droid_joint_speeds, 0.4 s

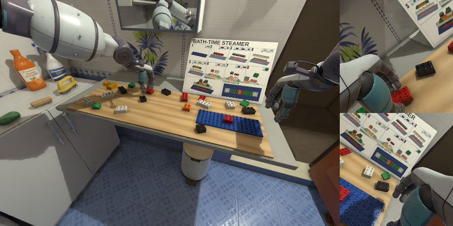R joints 128 65 -80 122 64 -83 63, 715 -281 102, 0 0 -100, 99 -13 0, 58, tips 21 19 153, 34 97 154, 9 97 154. L joints -17 140 36 90 98 -27 31, 906 277 43, 5 -1 -100, -97 26 -5, 35, tips 22 -30 153, 33 -86 155, 9 -86 155. Torso joints 277. Base. Head 11 38. Camera 263 17 389, 77 16 -61, 20 -98 0

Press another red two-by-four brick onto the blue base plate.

[0.00, 0.00, 0.00, 0.00, 0.00, 0.00, 0.00, 0.52, 0.000, 0.000, 0.000, 0.000, 0.000, 0.000, 0.000, 0.000, 0.000, -0.02, -0.10, 0.21, -0.02, -0.02, -0.20, -0.07, 0.54, 0.000, 0.013, 0.000, 0.000, -0.013, 0.000, 0.000, -0.013, 0.000, 0.001, 0.000, 0.000, 0.000, 0.00, 0.00]
